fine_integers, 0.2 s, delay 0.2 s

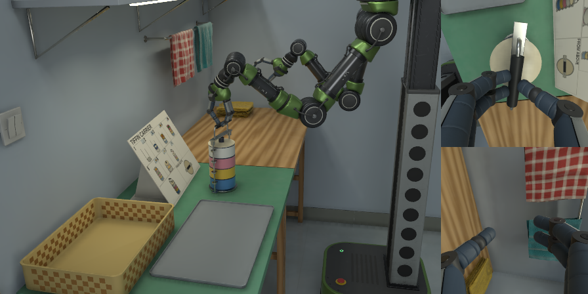R 599 -221 360, 97 0 -23, 23 0 97, 49, tips 0 -34 145, 12 33 146, -12 33 146. L 636 360 276, -2 0 -100, 97 -23 -2, 7, tips 0 12 143, 12 -12 146, -12 -13 146. Base. Camera 187 2036 787, 25 -91 -33, -97 -25 -4
59942,-22088,36012,13790,13743,10888,4946,0,-3383,14537,1152,3273,14648,-1151,3273,14648,63580,35980,27606,-24565,-19366,175,749,0,1212,14345,1152,-1237,14608,-1151,-1256,14555,0,0,0

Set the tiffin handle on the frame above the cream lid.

59816,-22096,36075,13781,13728,10903,5005,0,-3379,14509,1151,3355,14652,-1151,3355,14652,63509,35956,27840,-24566,-19381,129,0,0,-2040,12226,1152,1670,13049,-1152,1598,13013,-2,-3,0
